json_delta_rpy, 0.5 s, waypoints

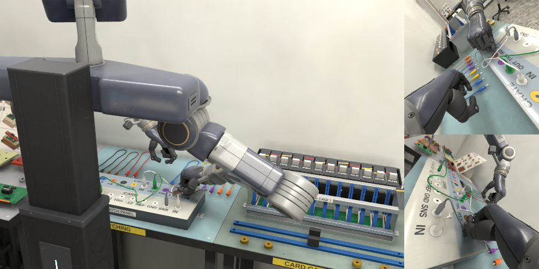R 349 -117 40, 18 29 -94, 48 81 34, 0, tips 35 65 102, 20 43 63, 5 42 62, -10 38 58, -22 37 54. L 467 14 73, 0 -1 -100, 0 100 -1, 6, tips 18 -32 106, 18 -62 108, 7 -43 75, -10 -40 66, -21 -39 60. Base. Camera -829 -551 787, 88 28 -39, 31 -95 1

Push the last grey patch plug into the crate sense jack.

{"right": {"position": {"x": -1.8, "y": -1.1, "z": 10.0}, "rotation": {"roll": -0.4, "pitch": 1.0, "yaw": 0.0}, "thumb": {"thumb_x": 0.4, "thumb_y": 0.1, "thumb_z": 0.6}, "index": {"index_x": 0.3, "index_y": -0.3, "index_z": 1.4}, "middle": {"middle_x": 1.0, "middle_y": -2.2, "middle_z": 1.5}, "ring": {"ring_x": 0.1, "ring_y": -0.3, "ring_z": 0.8}, "little": {"little_x": 0.4, "little_y": 0.1, "little_z": 0.7}}, "left": {"position": {"x": 0.4, "y": -1.0, "z": 0.1}, "rotation": {"roll": 0.1, "pitch": 0.0, "yaw": 0.0}, "grip": 0.07, "thumb": {"thumb_x": 0.0, "thumb_y": 0.1, "thumb_z": 0.0}, "index": {"index_x": 0.0, "index_y": 0.1, "index_z": -0.1}, "middle": {"middle_x": -0.1, "middle_y": -1.1, "middle_z": -1.1}, "ring": {"ring_x": -0.1, "ring_y": 0.2, "ring_z": -0.7}, "little": {"little_x": 0.2, "little_y": 0.0, "little_z": 0.0}}, "base": {"forward": -0.1, "left": -0.2, "turn_left": 0.0}}
